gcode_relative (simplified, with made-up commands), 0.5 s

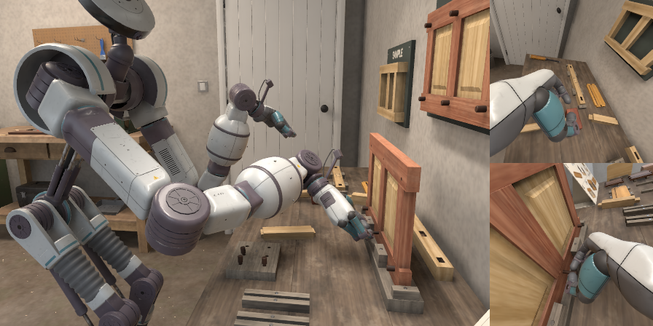R 864 -103 62, 71 15 -68, 4 -98 -18, 1, tips 24 42 133, 27 71 136, 9 56 79. L 646 302 259, 73 -13 -68, -2 -98 18, 12, tips 24 -35 133, 26 -81 136, 9 -54 93. Base. Camera 709 -1045 466, -18 96 -22, 98 18 -2

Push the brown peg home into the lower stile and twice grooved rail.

T1 G91 G1 X0.0 Y0.0 Z0.0 A0.0 B0.0 C0.0 S13.8
T1 M100 (thumb) -0.2 -7.5 0.0
T1 M100 (index) -1.2 10.3 -0.8
T1 M100 (middle) 0.0 -2.3 9.0
T2 G91 G1 X0.0 Y0.0 Z0.0 A0.0 B0.0 C0.0 S11.6
